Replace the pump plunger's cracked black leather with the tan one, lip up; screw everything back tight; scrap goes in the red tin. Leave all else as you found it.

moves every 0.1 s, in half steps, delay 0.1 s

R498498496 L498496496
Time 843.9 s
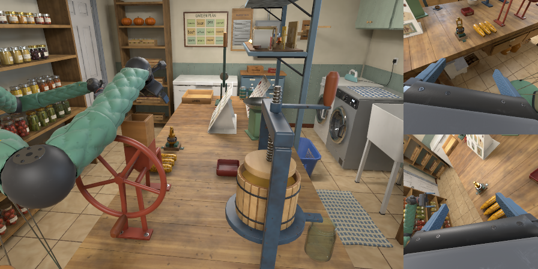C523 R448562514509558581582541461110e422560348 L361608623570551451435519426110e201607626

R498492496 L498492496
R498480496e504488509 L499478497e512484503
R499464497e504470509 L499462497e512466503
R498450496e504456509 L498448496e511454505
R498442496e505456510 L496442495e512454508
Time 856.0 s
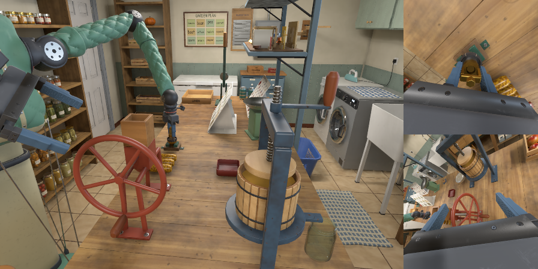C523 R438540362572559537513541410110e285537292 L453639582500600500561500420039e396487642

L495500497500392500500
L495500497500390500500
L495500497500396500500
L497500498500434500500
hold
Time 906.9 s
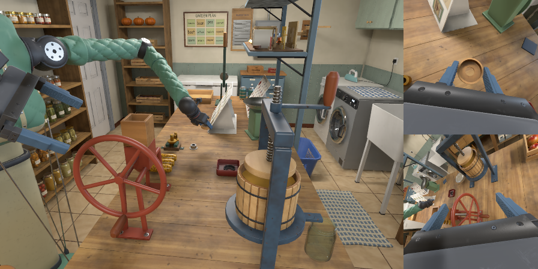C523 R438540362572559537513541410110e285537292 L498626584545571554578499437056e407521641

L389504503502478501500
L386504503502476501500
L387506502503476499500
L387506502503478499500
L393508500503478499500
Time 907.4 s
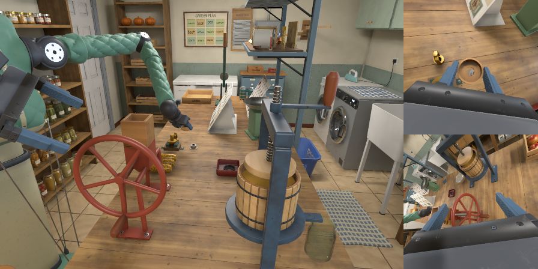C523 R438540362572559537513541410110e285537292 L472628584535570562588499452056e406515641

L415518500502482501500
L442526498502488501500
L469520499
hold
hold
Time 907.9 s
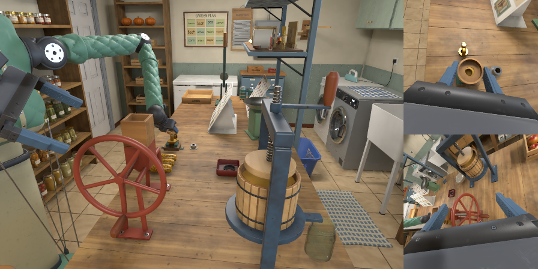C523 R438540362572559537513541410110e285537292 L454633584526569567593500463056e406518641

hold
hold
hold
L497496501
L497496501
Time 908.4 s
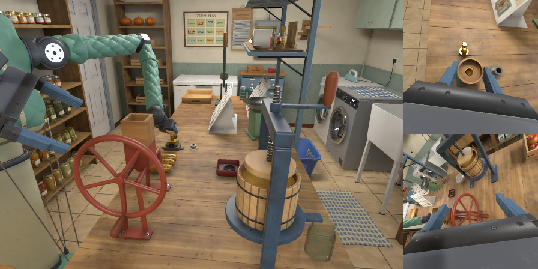C523 R438540362572559537513541410110e285537292 L454633584526569567593500463056e406518641

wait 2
L497502501
L497510501
L497518501
L497522501
L497528501
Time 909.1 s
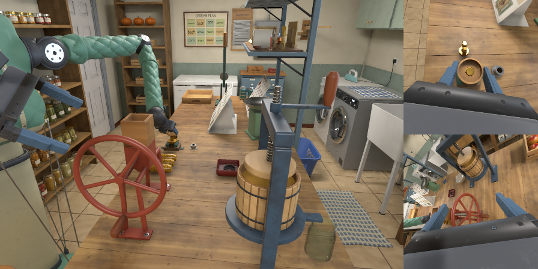C523 R438540362572559537513541410110e285537292 L454636584526569567593500463056e406520641

L497534501
L497532501
L497524501
L497510498
hold
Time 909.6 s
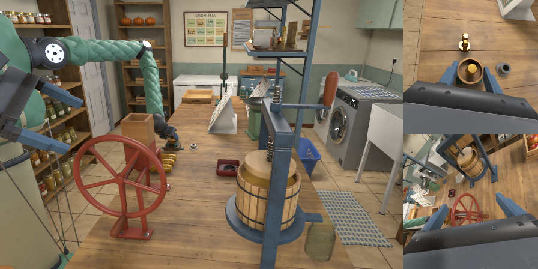C523 R438540362572559537513541410110e285537292 L454644584526570567593500463056e406527641

hold
L497496501
L497496501500500500514
hold
hold
hold
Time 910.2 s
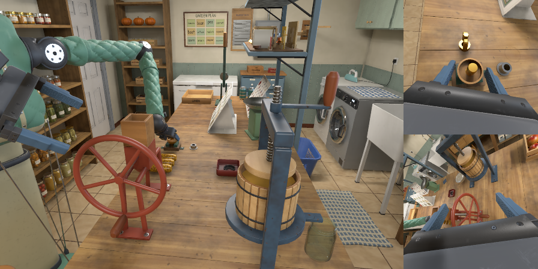C523 R438540362572559537513541410110e285537292 L454645584526570567593500463070e406528641

L497490501
L497456501
L503422499498500499486
L533426497497500501500
L566452497494500501500
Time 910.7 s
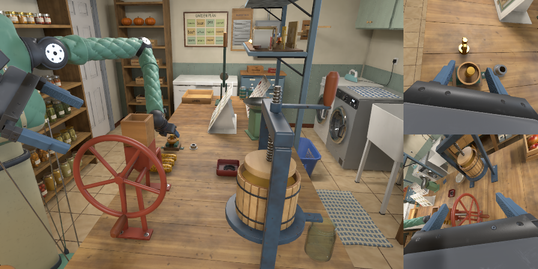C523 R438540362572559537513541410110e285537292 L454637584526570567593500463062e406520641

L588482497493500503500
L596496498493500503500
L595512497493500503500
L585526497492500502500
L550556496
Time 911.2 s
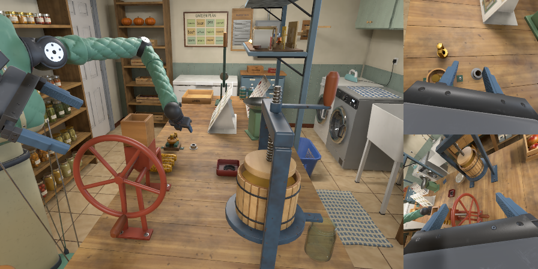C523 R438540362572559537513541410110e285537292 L477633584524574563593501464056e407524641

L515574498
L499556497
hold
hold
hold
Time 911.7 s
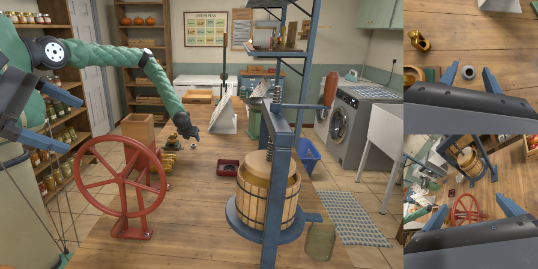C523 R438540362572559537513541410110e285537292 L484646583524576561593500464056e408538639

L499518502e505528492
L502538504e509540487
L502542501e506546487
L500530500
L497516501
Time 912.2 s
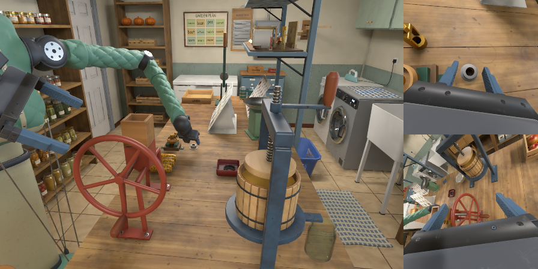C523 R438540362572559537513541410110e285537292 L485653584524576561593500464056e409543637

hold
hold
L497494498500500500460
L497496498500500500460
L498498499500500500460
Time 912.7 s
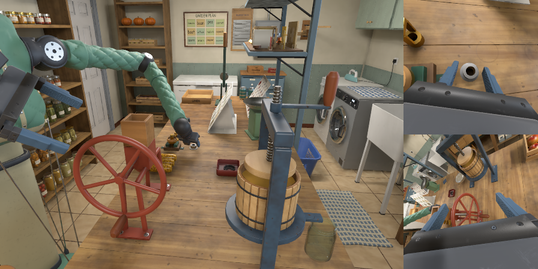C523 R438540362572559537513541410110e285537292 L485655583524576561593500463043e409544637

L497498501500500500467
hold
hold
L497458501
L497420501
L497400501
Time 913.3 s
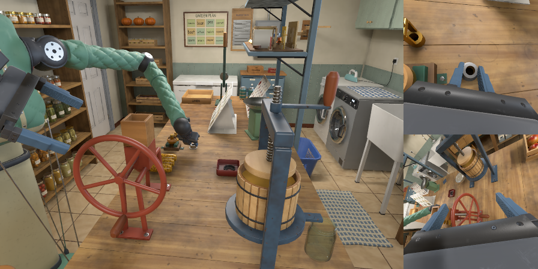C523 R438540362572559537513541410110e285537292 L484652584524576561593500463031e409542637

L491402499
L471414501
L447432502
L425460502
L412484501
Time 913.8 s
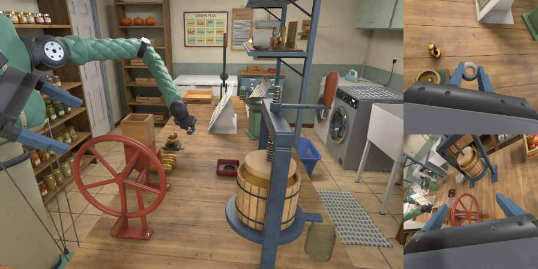C523 R438540362572559537513541410110e285537292 L477628584524576561593500463031e406518641

L404496502500500500500
L405498503
L426508500
L449518498
L474514500
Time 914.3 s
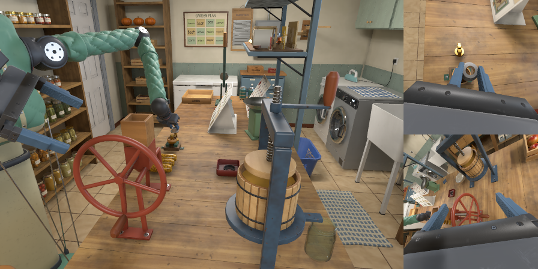C523 R438540362572559537513541410110e285537292 L456629584524576561593500463031e404509642

hold
hold
hold
L496502500
L496510500
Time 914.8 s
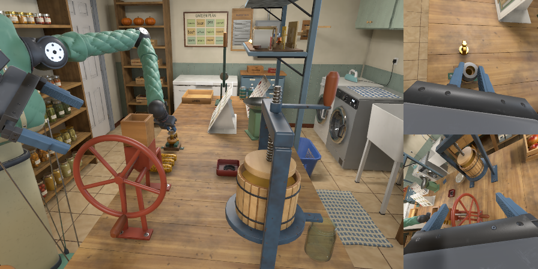C523 R438540362572559537513541410110e285537292 L454631584524576561593500463031e404510642

L497516498
L498518499
L497526501
L497530501
L496526500
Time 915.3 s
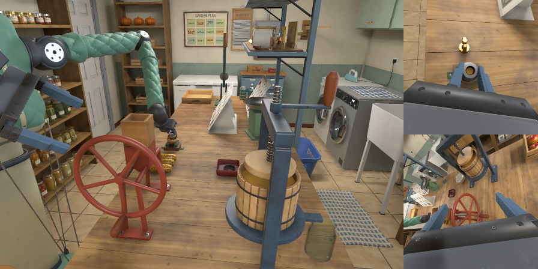C523 R438540362572559537513541410110e285537292 L454638584524576561593500463031e405516642

L496518500
hold
L497500498
hold
hold
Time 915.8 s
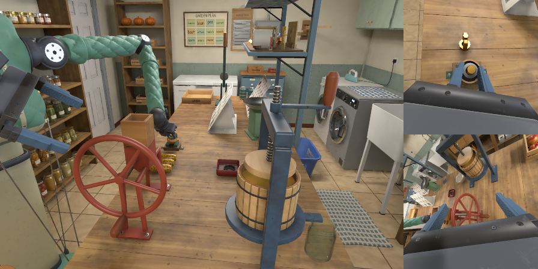C523 R438540362572559537513541410110e285537292 L454641584524576561593500463031e406519642

L497498501500500500519
hold
hold
hold
L497490501498500499500
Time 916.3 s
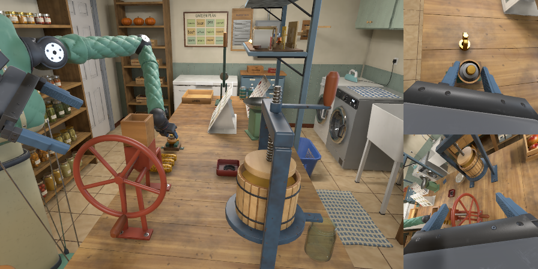C523 R438540362572559537513541410110e285537292 L454641584524576561593500463050e406519642

L497458501494502501500
L498428503490502505508
L499440523480504509500
L500474545473506513500
L503494559469508516500
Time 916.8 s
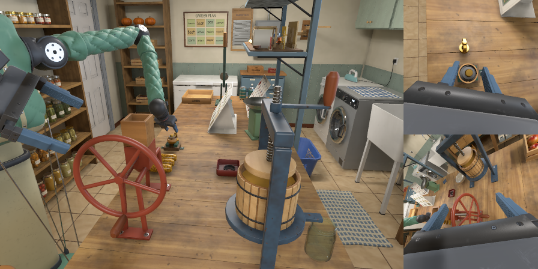C523 R438540362572559537513541410110e285537292 L454632586522581554592500462058e403502642

L505500563466508516500
L505500563466506516500
L503500562466506516500
L502508553466508516500
L500518538467508514500
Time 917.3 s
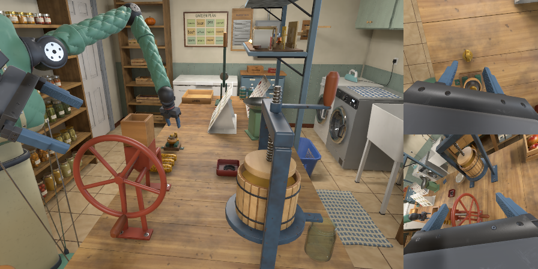C523 R438540362572559537513541410110e285537292 L455632602512596526589501455058e395477640

L497534519469508516500
L495544504471506515500
L495530497482504510500
L497508498
hold
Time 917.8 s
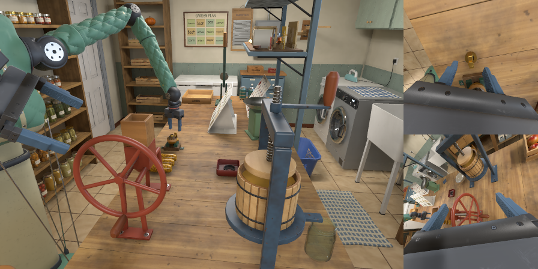C523 R438540362572559537513541410110e285537292 L455641607500600500586500450058e394479641

hold
hold
hold
L499544502
L499586502
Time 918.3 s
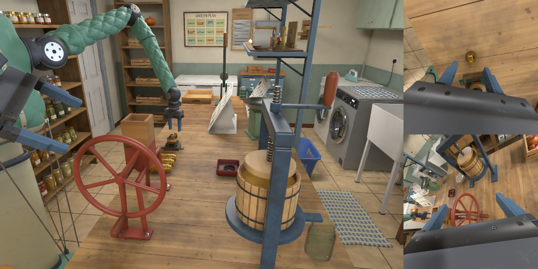C523 R438540361572559537513541410110e285537292 L455641607500600500586500450058e394479641

L498588499
L498562499
L496530500
hold
hold
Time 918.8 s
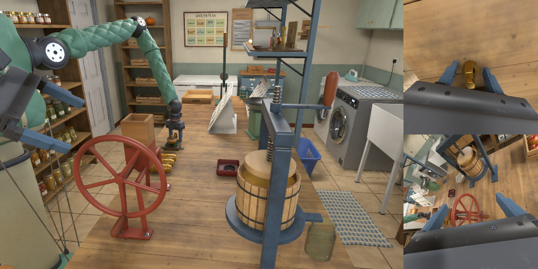C523 R438540362572559537513541410110e285537292 L456659607500600500586500450058e400495642

L497496498500500500460
L498498499500500500460
L498498499500500500460
L497498501500500500460
L497498501500500500490
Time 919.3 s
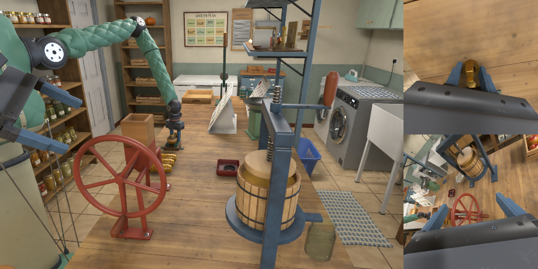C523 R438540362572559537513541410110e285537292 L455659607500600500586500450035e400495642

L497498501500500500490
L497498501500500500490
hold
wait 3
L497456501
L497414501
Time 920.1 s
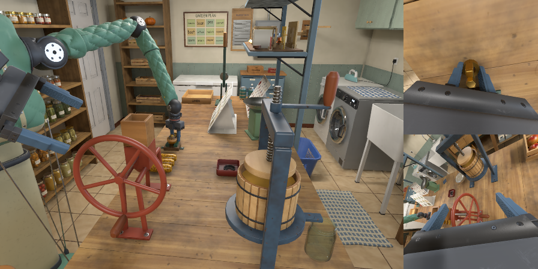C523 R438540362572559537513541410110e285537292 L455659607500600500586500450035e400495642

L497390498
L494396487500498500500
L494412461
L493440434500496500500e491486499
L490472415
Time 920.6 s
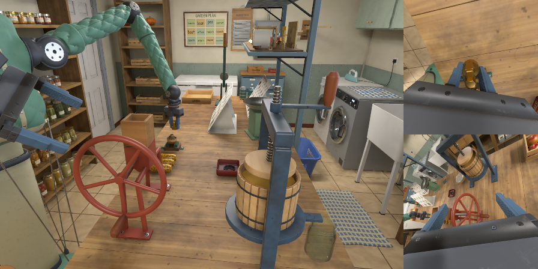C523 R437539361572558537513541410110e285537292 L455634601500600500587500451035e393475640

L491492411
L492508424500498500500
L493516448
L492512471
L493502488498500499500
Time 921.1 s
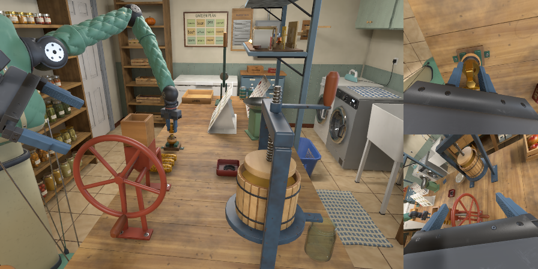C523 R438540362572559537513541410110e285537292 L454635583500600500588500452035e397482640

hold
hold
L497502501
L497508501
L497512501
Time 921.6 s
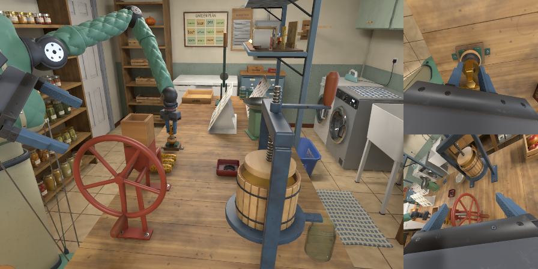C523 R438540362572559537513541410110e285537292 L453636582500600500588500452035e397483641

L498510499
hold
L497500501
hold
hold
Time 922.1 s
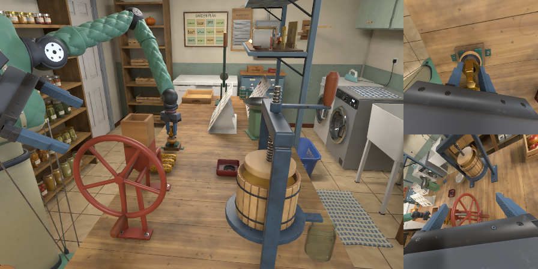C523 R438540362572559537513541410110e285537292 L453638582500600500588500452035e398485641

L497500501500514500500
L497500501500532500500
L497500501500564500500
L497500501501594498500
L497500501501608498500
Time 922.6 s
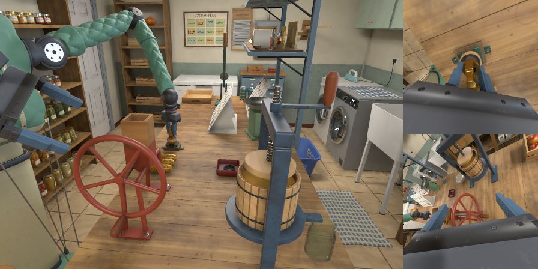C523 R438540362572559537513541410110e285537292 L453638582500600500573500432035e398484640

L497500501500610500500
L497500501500614500500
L498500499501612498500
L498500499501612498500
L498500499500612500500
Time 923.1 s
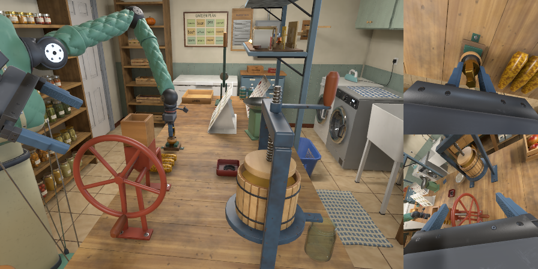C523 R438540362572559537513541410110e285537292 L453638582500600500473500404035e400483639

L498500499500612500500
L498500499501610498500
L498500499500612500500
L497500498500614500500
L497500498500612500500
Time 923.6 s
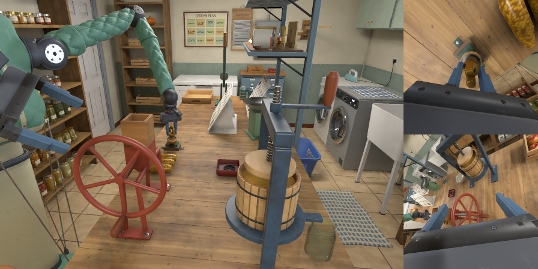C523 R438540362572559537513541410110e285537292 L453638582500600500404500474035e401481637

L497500498500612500500
L497498498500612500500
L497498498500612500500
L497498498500614500500
L497498498500614500500
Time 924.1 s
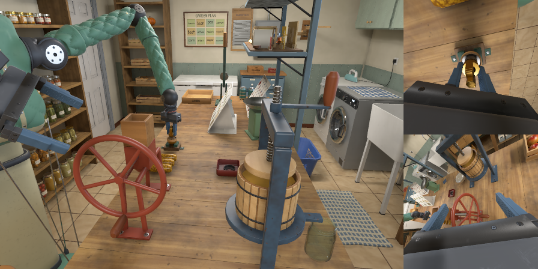C523 R438540362572559537513541410110e285537292 L453638582500600500427500569035e402480636

L497498498500610500500
L497498498500610500500
L496498500500614500500
L496498500500604500500
L496498500500568500500e509508496
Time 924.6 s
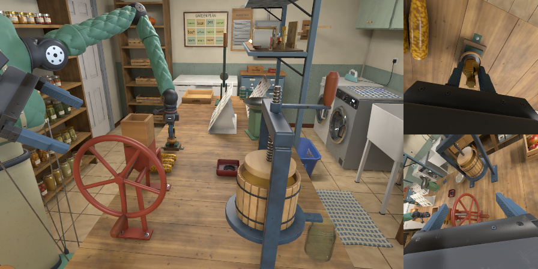C523 R438540362572559537513541410110e285537292 L453638582500600500520500598035e404478634

hold
L496498500500504500500
hold
L496498500500500500514
hold
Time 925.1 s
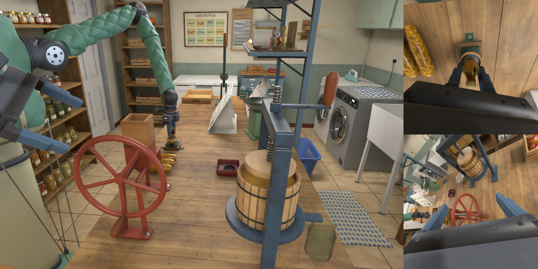C523 R438540362572559537513541410110e285537292 L453638582500600500540500592035e404477634

hold
hold
L498496499500492500500
L498498499500454500500
L498498499500412500500
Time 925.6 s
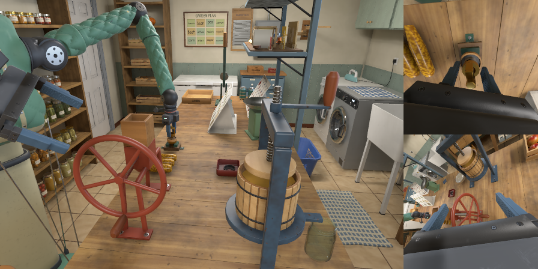C523 R438540362572559537513541410110e285537292 L453638582500600500534500594049e404478634

L497496501500390500500
L497496501500390500500
L496496500501390498500
L496498500501386498500
L498496499500386500500
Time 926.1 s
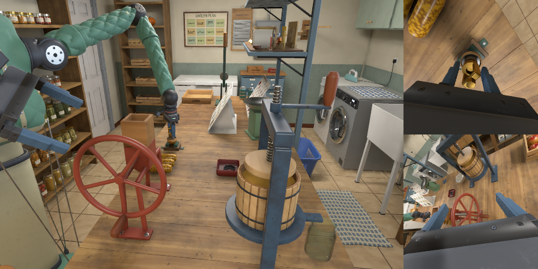C523 R438540362572559537513541410110e285537292 L453638582500600500440500580049e403480636

L498496499498388499500
L497496501500388500500
L496496500500390500500
L496496500500388500500
L496498500500386500500
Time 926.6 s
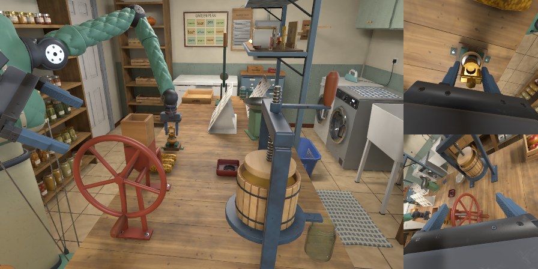C523 R438540362572559537513541410110e285537292 L453638582500600500401500489049e401482638

L498498499500388500500
L498498499501388498500
L497496501501388498500
L496496500500388500500
L497496498500386500500
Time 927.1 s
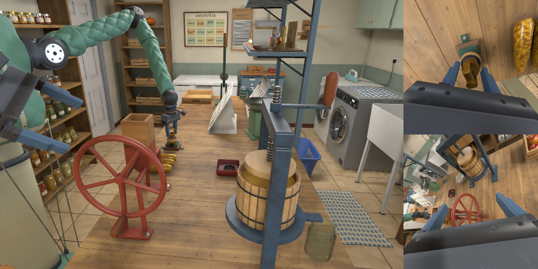C523 R438540362572559537513541410110e285537292 L453638582500600500450500414049e400483639

L497498501500388500500
L497496501500390500500
L498496499501388498500
L497496498501388498500
L497496501500386500500
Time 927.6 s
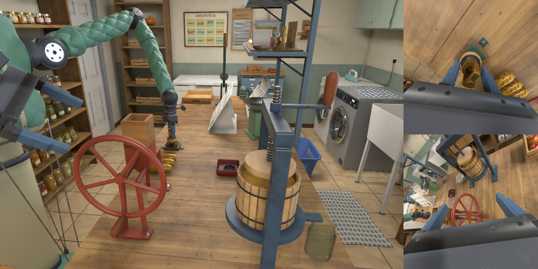C523 R438540362572559537513541410110e285537292 L453638582500600500549500413049e398485640

L497496501500388500500
L497498501500392500500
L496496500500420500500
L498494499500450500500
L498496499500478500500
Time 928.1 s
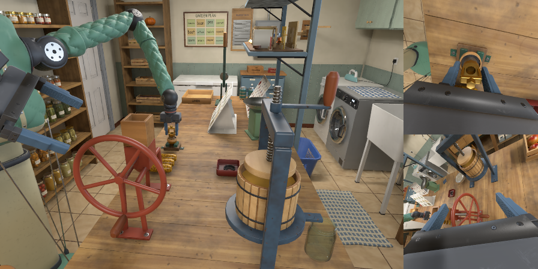C523 R438540362572559537513541410110e285537292 L453638582500600500599500489049e397486642

hold
hold
L496496500500500500460
L496496500500500500460
L497496501501502498460
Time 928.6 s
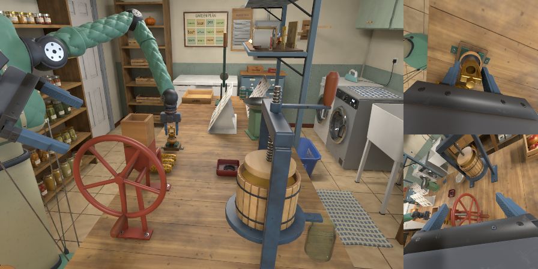C523 R438540362572559537513541410110e285537292 L453638582500600500600500500045e397486642

L497496501501502498462
L497498501500502500500
L497498501500512500500
L497500501501532498500
L497500501500564500500
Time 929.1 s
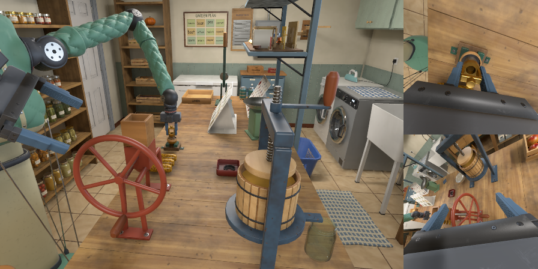C523 R438540362572559537513541410110e285537292 L453638582500600500599500488038e397486642

L497500501500594500500
L497500501500610500500
L497500501500614500500
L497500501500612500500
L497500501500612500500
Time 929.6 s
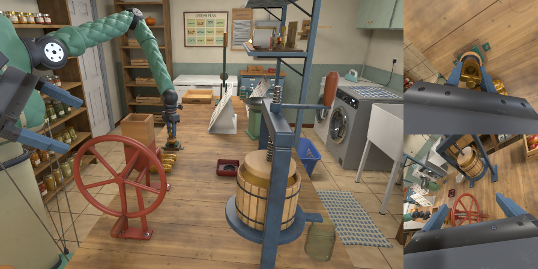C523 R438540362572559537513541410110e285537292 L453638582500600500557500418038e398485641

L497500501500610500500
L497500501500612500500
L497498501500612500500
L497498501500614500500
L497498501500612500500
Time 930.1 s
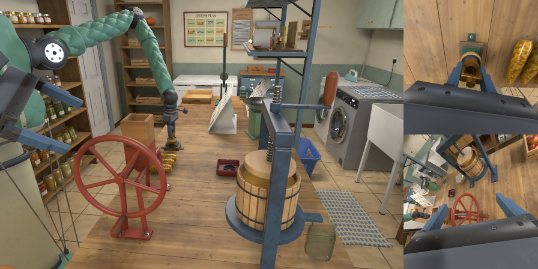C523 R438540362572559537513541410110e285537292 L453638582500600500450500413038e399483639

L497498501500608500500
L497498501500610500500e514504493
L498498499500610500500
L498498499500612500500
L497498501500612500500
